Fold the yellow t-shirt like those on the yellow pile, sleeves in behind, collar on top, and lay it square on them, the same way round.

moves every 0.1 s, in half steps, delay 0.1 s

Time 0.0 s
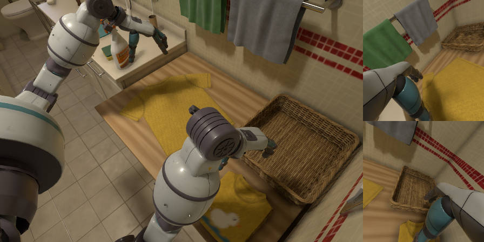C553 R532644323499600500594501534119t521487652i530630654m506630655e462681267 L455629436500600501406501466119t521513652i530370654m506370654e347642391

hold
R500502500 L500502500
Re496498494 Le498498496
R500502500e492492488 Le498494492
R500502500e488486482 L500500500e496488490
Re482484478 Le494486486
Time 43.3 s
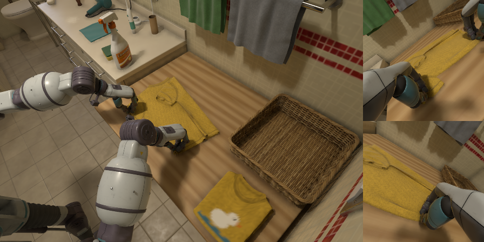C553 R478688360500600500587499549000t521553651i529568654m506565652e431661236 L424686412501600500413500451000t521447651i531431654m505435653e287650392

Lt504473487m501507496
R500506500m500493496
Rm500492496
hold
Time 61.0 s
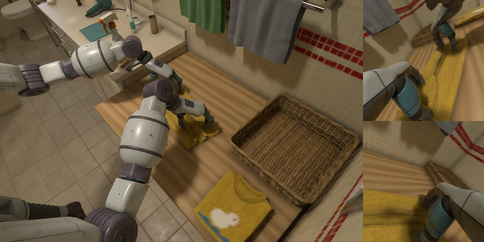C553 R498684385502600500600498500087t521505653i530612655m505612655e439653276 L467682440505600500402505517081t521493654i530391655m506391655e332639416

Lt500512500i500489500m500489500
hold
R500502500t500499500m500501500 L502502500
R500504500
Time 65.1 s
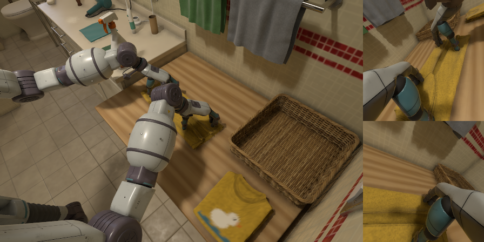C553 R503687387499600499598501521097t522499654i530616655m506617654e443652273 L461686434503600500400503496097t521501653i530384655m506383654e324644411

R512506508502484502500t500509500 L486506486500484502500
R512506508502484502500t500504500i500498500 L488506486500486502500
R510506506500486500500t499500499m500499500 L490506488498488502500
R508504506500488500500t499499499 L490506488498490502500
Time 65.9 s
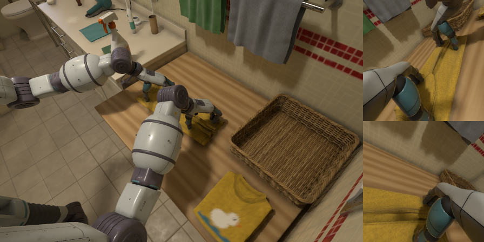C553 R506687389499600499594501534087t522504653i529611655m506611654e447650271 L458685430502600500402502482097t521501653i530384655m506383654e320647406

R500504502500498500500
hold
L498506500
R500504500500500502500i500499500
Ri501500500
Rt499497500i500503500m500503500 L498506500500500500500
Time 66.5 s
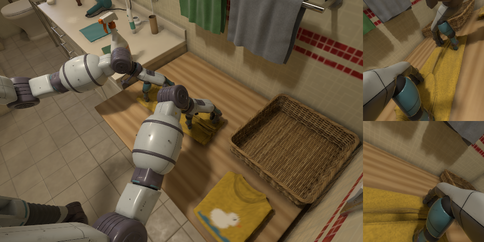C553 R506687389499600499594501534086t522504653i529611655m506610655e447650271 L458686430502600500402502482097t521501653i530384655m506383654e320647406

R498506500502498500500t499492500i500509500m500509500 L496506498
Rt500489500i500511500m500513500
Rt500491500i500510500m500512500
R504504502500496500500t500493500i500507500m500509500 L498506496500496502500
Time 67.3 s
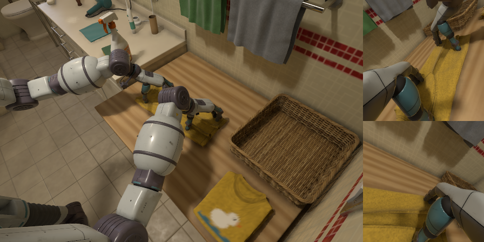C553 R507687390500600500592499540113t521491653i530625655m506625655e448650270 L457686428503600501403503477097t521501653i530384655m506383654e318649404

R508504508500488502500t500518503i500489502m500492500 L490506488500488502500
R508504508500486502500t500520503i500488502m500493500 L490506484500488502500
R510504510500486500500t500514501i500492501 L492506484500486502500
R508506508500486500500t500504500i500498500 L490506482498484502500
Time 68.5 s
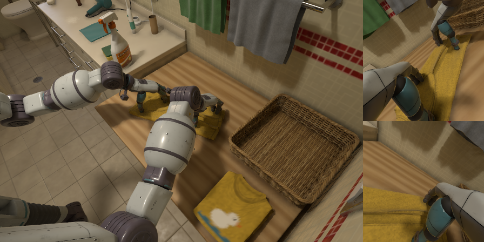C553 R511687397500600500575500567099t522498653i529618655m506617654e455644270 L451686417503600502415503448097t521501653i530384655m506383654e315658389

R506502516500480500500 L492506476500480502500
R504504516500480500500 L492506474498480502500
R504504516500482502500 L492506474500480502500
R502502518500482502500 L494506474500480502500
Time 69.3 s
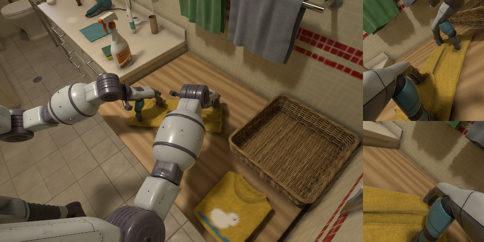C553 R512687403500600500554500584100t522497653i529618655m506617654e460639273 L448686408502600502432503427097t521501653i530384655m506383654e318664375

R498502518500482502500 L498506474500482502500
R498504516500482502500 L498506476498482502500
R498502516500482502500 L498506476500482502500
R496502516500482500500 L498506476500482502500
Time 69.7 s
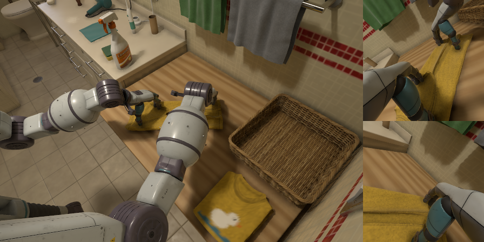C553 R511687407500600500543500590100t522497653i529618655m506617654e462636275 L448686403502600502441503419097t521501653i530384655m506383654e321667368

R496502516500484500500 L498506476500482502500
R496502514500484500500 L500506478498484502500
R496504514500484502500 L500506480498484502500
R496502514500486502500 L500506480500484502500
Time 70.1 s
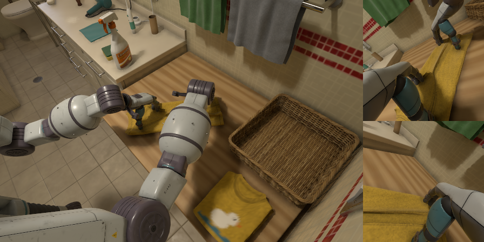C553 R510687410500600500533500595100t522497653i529618655m506617654e464634278 L448686399502600502451503413097t521501653i530384655m506383654e324668362

R494502514500486502500 L500506480500486502500
R494504512500486500500 L500504482500486502500
R494502512500488500500 L502506484498488500500
R496502510500490500500 L502506486498488500500
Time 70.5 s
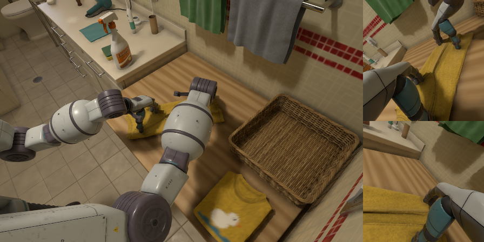C553 R509687412500600500524500597100t522497653i529618655m506617654e464633280 L448686395501600503459503409097t521501653i530384655m506383654e327669356

R496502510500490502500 L502504486498488502500
R496504508500490500500 L502506486500490502500
R496502508500492500500 L502506490500492502500
L500504494
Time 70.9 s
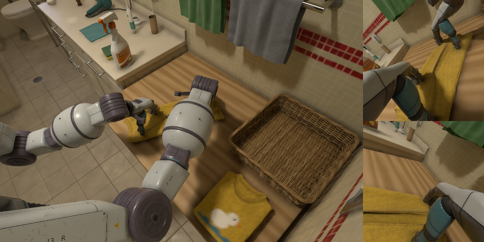C553 R508687414500600500518500598100t522497653i529618655m506618654e465631282 L448686393501600503465503406097t520501653i530384655m506383654e329670353

R498502502500498502500t499500500
R500504500
hold
hold
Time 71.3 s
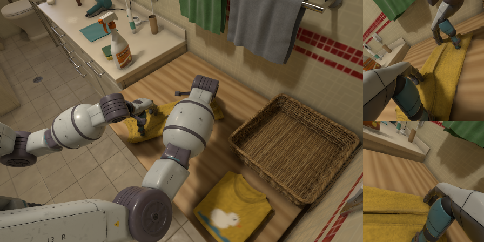C553 R508687414499600501517500599100t521497653i529618655m506618654e465631282 L448686393500600503466503406097t521501653i530384655m506383654e330670353

R500502500
R500496500 L500496500e500498510
R500486500 L500488500e500496526
R502472500 L500474500e502492542
R500464498 L500466502e506492536
R496462492500502500500 L498468504498502500500i500499500e504494524
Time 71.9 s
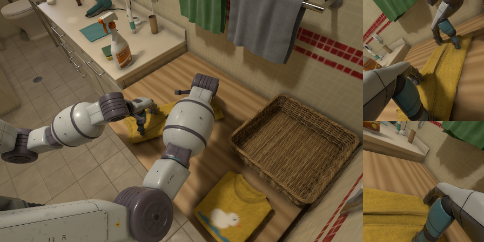C553 R508683414499600500517500599100t521497653i529618655m506618654e466630282 L448682393500600503466503406096t521501653i530385655m506384655e330669359

R490466484500504500500t500501500 L496476504498508500500t500499500
R484468478500506500500t500502500m500499500 L492482506498510500500t500498500i500502500m500501500
R482462474498506500500t500508501i500496500m500497500 L492480510498512500500t501493501i500506501m500503500
R480464472498506500500t500502500i501498500 L492480510498514500500t500499500i500503500
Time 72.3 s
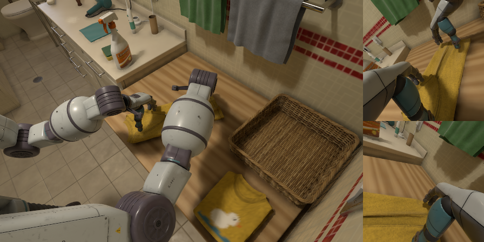C553 R506676411500600501520499598099t521499653i529618655m506617654e467631276 L447677394501600502461502408095t521500653i530385655m506384655e329668362

R476466470498508500500t500504500i501497500m500495500 L490480510498514502500t500497500i500503500m500504500
R472476470500508500500i500497499m500495500 L488480510498516502500i500502499m500504500
R468482470500510500500t500503500i500495500m500495500 L488480512498516500500t500496500i500504500m500505500
R464492468498512502500t500503500i500496500m500495500 L488484512498518500500i500504500m500505500
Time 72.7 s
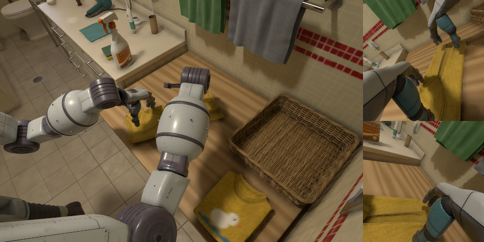C553 R501669405501600501525499597089t521503654i530613655m506612654e467634270 L445673396500600501451501413086t521496654i530390655m506389655e327667367

R460494466498516502500t500505500i500494500m500495500 L486488514498518500500t500496500i500505500m500505500
R456494464500516500500t500507500m500495500 L486490514498522500500t500494500i500505500m500505500
R450496464500516500500t500504500i500495500m500495500 L484496512498526500500t500496500i500505500m500505500
R446496462498516500500t500505500i500495500m500495500 L482496514498530500500t500494500i500505500m500505500
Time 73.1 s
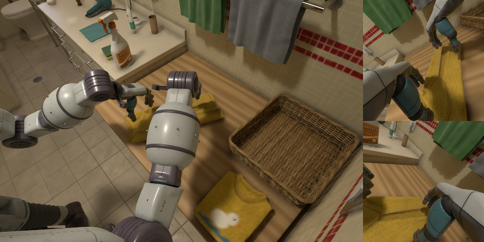C553 R493668398500600501535499594077t521509654i530607654m506606654e463639262 L443670398500600500440500420075t521491654i530396655m506395655e321665373

R444496462498518500500t500504500i500493500m500495500 L482496514500530498500i500505500m500505500
R440498460498518500500t500507500i500495500m500495500 L480498516500530498500t500494500i500505500m500505500e452480546
R438498461498518502500t500509500i500494500m500494500 L480500516498530500500t500492500i500505500m500505500
R438498463498518502500t500510500i500495500m500495500 L478498518498532500500t500491500i500505500m500505500
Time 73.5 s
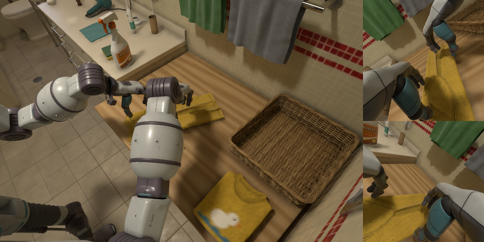C553 R481667390501600500547500588065t521515654i530600655m506600654e457645256 L439670401500600500424500435064t521485654i530402655m506401655e312661382

R438498467500518500500t500510500i500494500m500494500e470522478 L478498514498532498500t500496500i500505500m500505500
R436500467498518500500t500508500i500495500m500495500e468522480 L478498512498530498500t500497500i500505500m500505500
R436500469498518500500t500503500i500494500m500494500e466524486 L478498512498530500500t500497500i500505500m500505500
R436502473498518500500t500503500i500495500m500495500e464526492 L480500510500530500500t500496500i500505500m500505500
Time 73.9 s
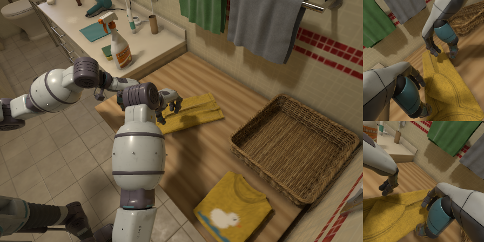C553 R469666383500600500558500582047t521526654i530594655m506593654e451650252 L435669404500600500412500453051t521479654i530408655m506407655e303656390

R438504479498518500500t500504500i500495500m500495500e464526496 L482502508500530500500t500495500i500505500m500505500
R442504482498516500500i500495500m500495500 L486500506498528498500t500495500i500505500m500505500
R444508482498514500500t500504500i500495500m500495500 L486500504498526498500t500494500i500505500m500505500
R446516482498514500500t500504499i500498500m500499500 L486502502498526500500t500494500
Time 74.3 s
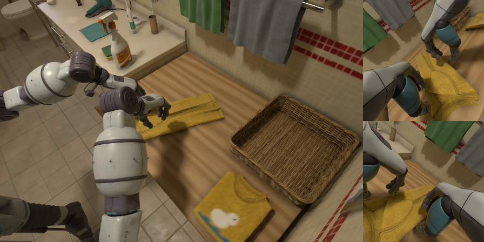C553 R457667378500600500567500574037t522529654i530587655m506587654e443655251 L431669405500600500404500472039t522473654i530414655m506414655e297651397

R448516486500514500500t501511498i500494499m500497499 L488504498498526500500t500494499i500503500
R450518488500512500500t500502500i500498500m500499500 L490506498498524500500t501487497i500508498m500505499
R452518490498512500500t500503500i500497500m500498500 L490510498500522500500t500498500i500501500m500501500
R458520490498510500500t499496501i500501501m500500501 L490512500500520500500i500499500
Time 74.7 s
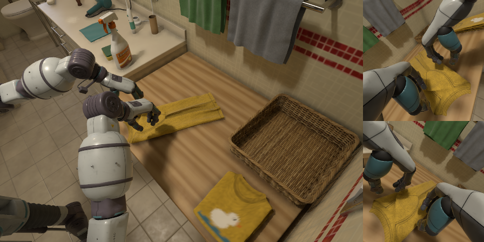C553 R447670375500600500574500568027t522536653i530583654m506584654e435659250 L429670405500600500401500489024t522463652i530420654m506418654e293646402

R460518492500510500500t499498500i500499500m500499500e474512500 L492512500498518500500t499505501
R464516494500508500500 L492512498498516498500
R470512496500508500500 L494510498500514498500
R482508498 L496508498500508500500
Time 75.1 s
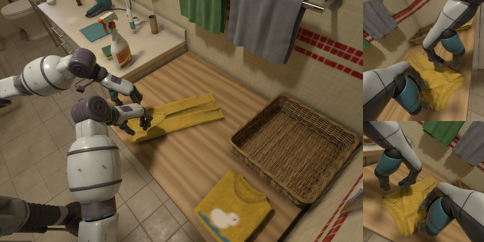C553 R439673374500600500578500562029t521533653i530582654m506583654e430662250 L427672405500600500400500501029t521467653i530417654m506417655e290643404

R492504498
Ri500501500
hold
hold
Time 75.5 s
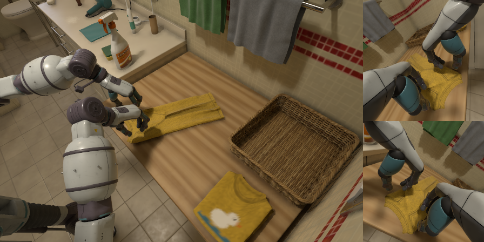C553 R437674374500600500579500561029t521533653i530582654m506583654e429662250 L427673405500600500400500503030t521467653i530417654m506417655e290643405

R498510500 L498508500
R498518500 L498518498
R498528500 L498526496500502500500
R498530500 L498530496
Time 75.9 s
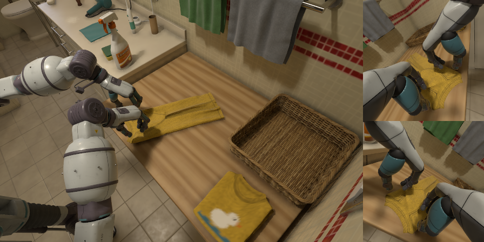C553 R437676374500600500579500561029t521533653i530583654m506583654e428662249 L427675404500600499400500503030t521467653i530417654m506417655e290644404

R496534498 L498530498
R496534498 L498532498
R496528498 L500526498
R498524500500500502500 L500524498
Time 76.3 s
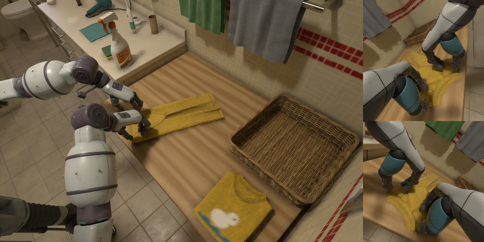C553 R436683373500600500579500561029t521533653i530583654m506583654e426663247 L427682404500600499400500504030t521467653i530417654m506417655e289645402

R500514500
R500506500
L500500500
hold
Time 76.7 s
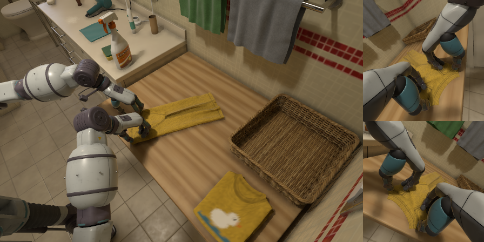C553 R436685373499600500579501561029t521533653i530583654m506583654e426663246 L427684404500600500400500504030t521467653i530417654m506417655e288645401

hold
R500500500 L500502500
R500504500 L500504500
R500506500 L500506500
R500508500 L500506500
